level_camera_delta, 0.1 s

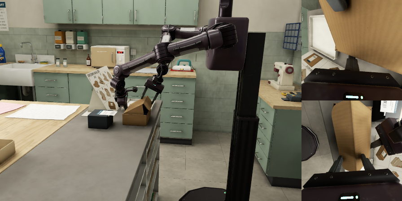R -12 400 1537, -41 91 6, -90 -41 11, 58. L -144 463 1556, 18 84 51, -2 52 -85, 0. Base. Camera 517, 0 26 97, 100 -2 0

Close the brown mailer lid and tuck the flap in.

R485496503498500491499 L501501500500500500500 B500500500
